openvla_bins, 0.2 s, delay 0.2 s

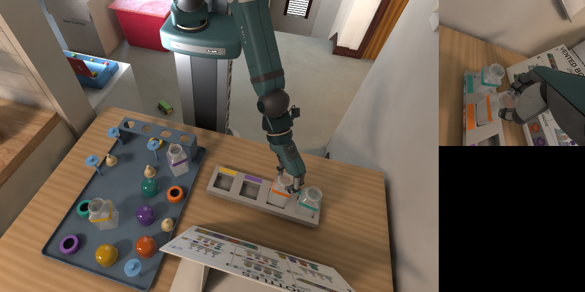R 190 95 764, -4 61 79, 46 71 -53, 34, tips 15 23 124, 21 72 125, 4 71 125. Base. Camera 812, 2 -60 -80

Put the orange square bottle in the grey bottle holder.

126 132 132 128 129 129 52 128 128 128 128 128 128 128 128 128 128 128 128
